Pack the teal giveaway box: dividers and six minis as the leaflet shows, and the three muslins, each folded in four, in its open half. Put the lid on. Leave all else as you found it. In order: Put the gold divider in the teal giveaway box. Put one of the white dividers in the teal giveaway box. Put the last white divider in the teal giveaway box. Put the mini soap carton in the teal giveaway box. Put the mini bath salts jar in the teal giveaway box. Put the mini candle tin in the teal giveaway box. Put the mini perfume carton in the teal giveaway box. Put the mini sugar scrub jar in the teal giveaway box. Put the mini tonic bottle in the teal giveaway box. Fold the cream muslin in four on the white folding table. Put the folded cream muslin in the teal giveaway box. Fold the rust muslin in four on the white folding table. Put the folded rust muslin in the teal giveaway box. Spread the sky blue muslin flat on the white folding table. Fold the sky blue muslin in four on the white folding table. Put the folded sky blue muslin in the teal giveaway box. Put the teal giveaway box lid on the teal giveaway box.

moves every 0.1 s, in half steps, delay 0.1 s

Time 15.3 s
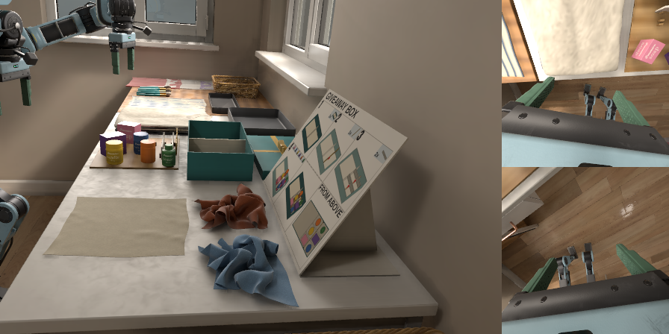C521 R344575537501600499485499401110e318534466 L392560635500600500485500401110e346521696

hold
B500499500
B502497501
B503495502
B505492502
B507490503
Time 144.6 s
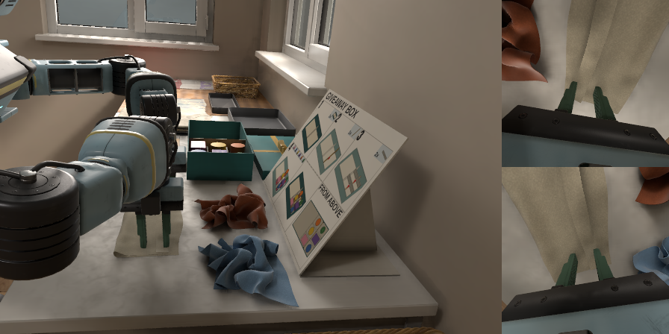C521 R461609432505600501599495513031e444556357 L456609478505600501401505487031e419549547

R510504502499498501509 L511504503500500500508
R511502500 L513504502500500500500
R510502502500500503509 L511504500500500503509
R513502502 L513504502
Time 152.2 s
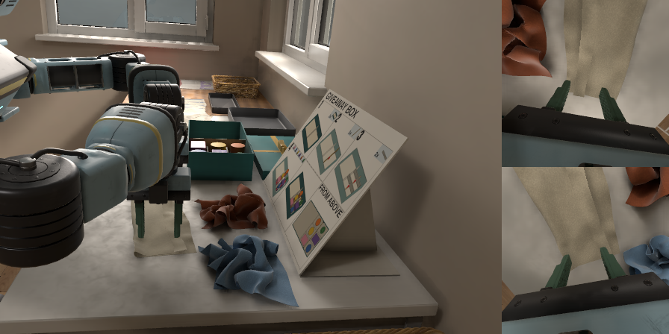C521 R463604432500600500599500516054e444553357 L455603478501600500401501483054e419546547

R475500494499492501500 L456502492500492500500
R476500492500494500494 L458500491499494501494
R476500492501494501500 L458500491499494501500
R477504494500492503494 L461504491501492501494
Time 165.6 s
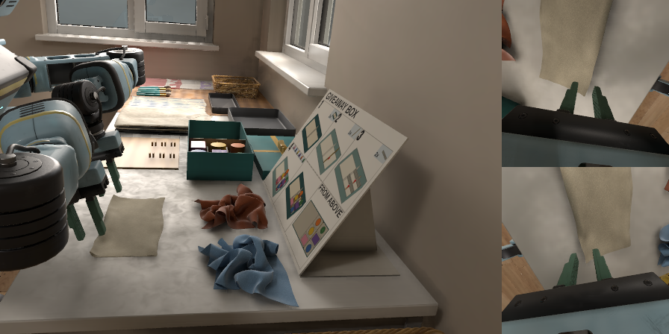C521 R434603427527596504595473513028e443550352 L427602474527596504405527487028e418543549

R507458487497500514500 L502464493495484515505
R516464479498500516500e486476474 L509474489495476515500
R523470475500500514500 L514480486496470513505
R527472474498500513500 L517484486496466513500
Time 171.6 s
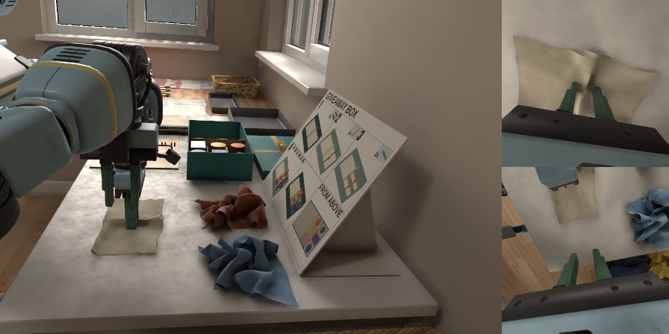C521 R453577411500600499599500514028e436540338 L444609452501600500513500401029e427546528

L501502501500500500497
hold
L500502500500500500497
hold
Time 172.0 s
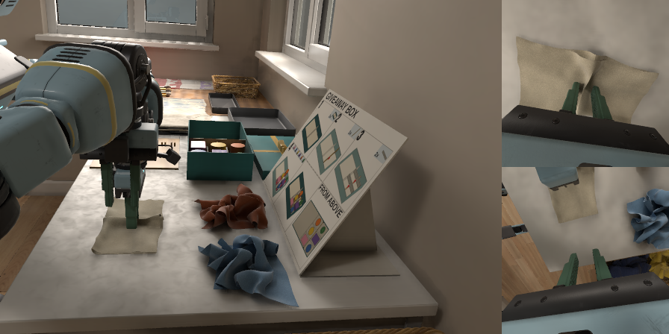C521 R453577411500600499599500514028e436540338 L445609452501600500513500401023e427546528

L500502500500500500497
hold
L500502500500500500497
hold
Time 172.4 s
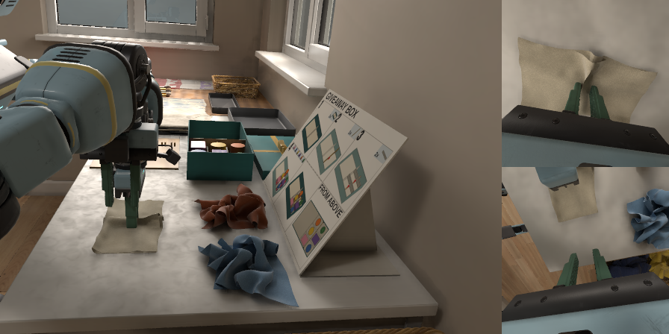C521 R453577411500600499599500514028e436540338 L445609452501600500513500401017e427546528

L500502500501500501497
hold
L500502500500500500497
hold
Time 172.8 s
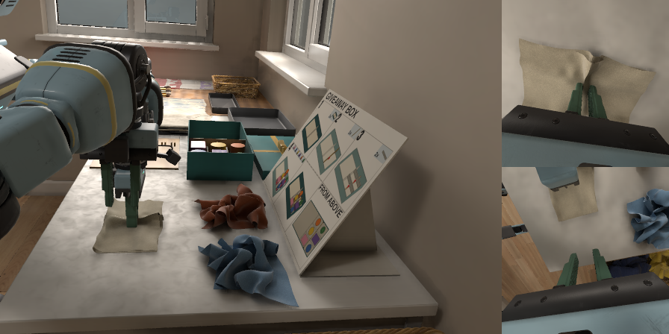C521 R453577411500600499599500514028e436540338 L445609452500600500513500401012e428546528

L500504503500500500497
hold
L500502500500500500497
hold
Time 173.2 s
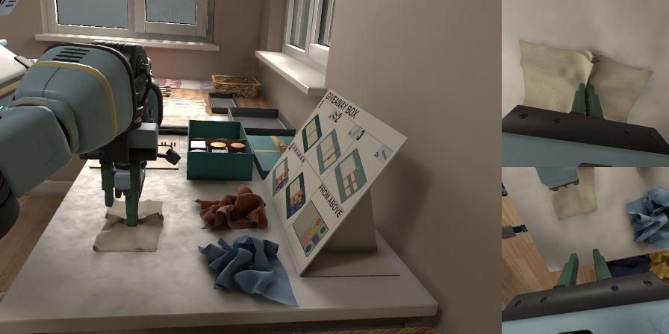C521 R453577411500600499599500514028e436540338 L445609452501600500513500401004e427546528

hold
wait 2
L501502501500500500506
hold
hold
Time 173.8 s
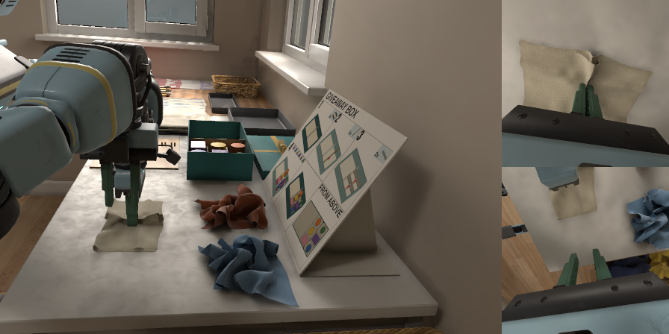C521 R453577411500600499599500514028e436540338 L445609452501600500513500401002e427546528

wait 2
L500498500
L500492500
L500480500
L500468500
L500462500
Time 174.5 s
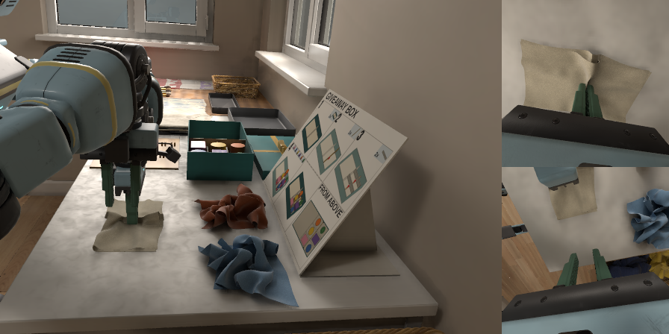C521 R453577411500600499599500514028e436541338 L445608452501600500513500401002e427545528

L500460500e497472500
L500458500
L500456500
R500500500 L500454500
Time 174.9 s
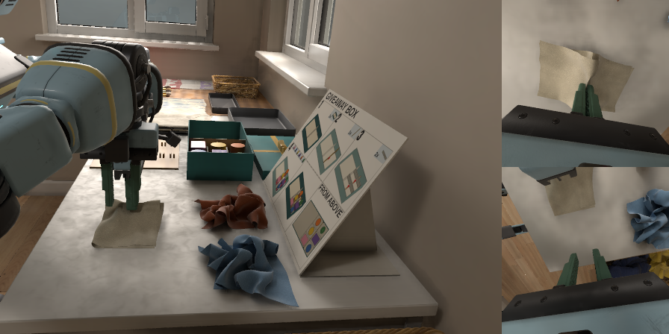C521 R453577411500600499599500514028e436540338 L445599452501600500513500401002e427539528

L501452499
L500452500
L501452501
L501452504
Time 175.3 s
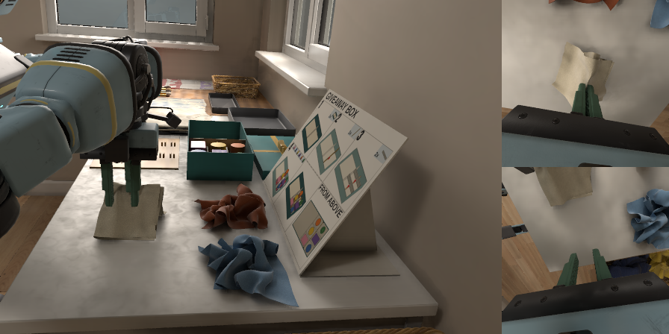C521 R453577411500600499599500514028e436540338 L445589452501600500513500401002e426535528

L503450506
L504450510e490468507
L504454510
L503466509
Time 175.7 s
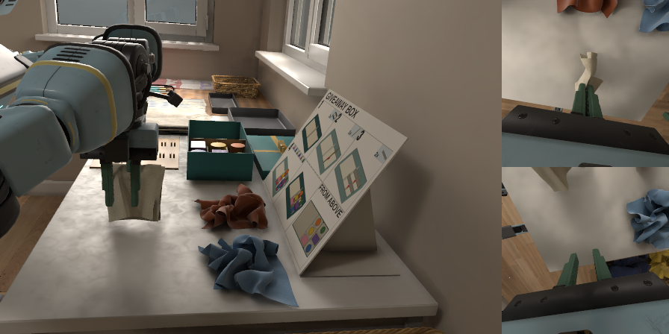C521 R453577411500600499599500514028e436540338 L445578454501600500513500401002e425529529

L501480504
L501492501
hold
L500500500
